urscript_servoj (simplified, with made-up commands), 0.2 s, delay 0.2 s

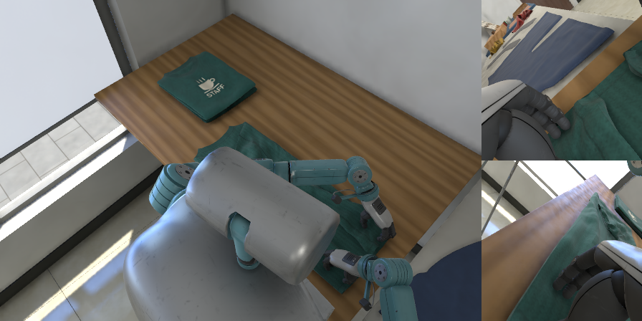R joints 28 26 -46 112 60 -77 -42, 338 -37 818, 0 3 -100, -8 100 3, 41, tips 15 19 124, 22 74 126, 4 75 126. L joints 54 8 -53 64 70 -65 -51, 515 -17 818, 0 -4 -100, -8 100 -4, 40, tips 15 -19 124, 21 -74 125, 4 -74 125. Torso joints 313. Base. Camera -69 -198 1888, 34 49 -80, 78 -63 -6
right: servoj([0.4848, 0.4487, -0.8018, 1.9513, 1.0388, -1.3353, -0.7284])
right: rq_move(146)
right: set_thumb([0.015, 0.019, 0.124])
right: set_index([0.022, 0.074, 0.126])
right: set_middle([0.004, 0.075, 0.126])
left: servoj([0.9485, 0.1476, -0.9254, 1.1214, 1.2161, -1.1390, -0.8861])
left: rq_move(148)
left: set_thumb([0.015, -0.019, 0.124])
left: set_index([0.021, -0.074, 0.125])
left: set_middle([0.004, -0.074, 0.125])
set_torso([0.313])
set_base([0.000, 0.000, 0.0000])

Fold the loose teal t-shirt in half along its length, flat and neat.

right: servoj([0.4811, 0.4489, -0.8024, 1.9431, 1.0405, -1.3289, -0.7363])
right: rq_move(162)
right: set_thumb([0.015, 0.024, 0.124])
right: set_index([0.021, 0.071, 0.126])
right: set_middle([0.004, 0.070, 0.126])
left: servoj([0.9442, 0.1478, -0.9257, 1.1168, 1.2170, -1.1354, -0.8912])
left: rq_move(167)
left: set_thumb([0.015, -0.024, 0.124])
left: set_index([0.021, -0.069, 0.125])
left: set_middle([0.005, -0.069, 0.125])
